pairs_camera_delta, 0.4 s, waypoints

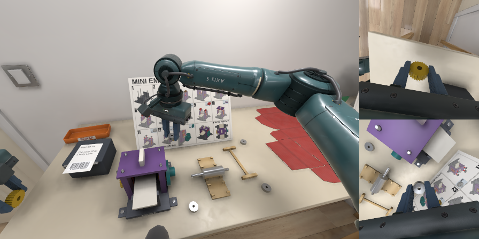R -26 50 436, 0 82 57, -88 -27 38, 24. L -422 199 333, 0 81 58, -19 -57 80, 37. Base. Head -8 35. Camera 1304, 0 -82 -57

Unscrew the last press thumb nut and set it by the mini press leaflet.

R: position x=+30 y=+40 z=+51 rotation rx=-0.1 ry=+41.7 rz=+29.1 grip=-24 | L: position x=+0 y=+0 z=+0 grip=-37 | base forward=+0 left=+0 turn_left=+0.0
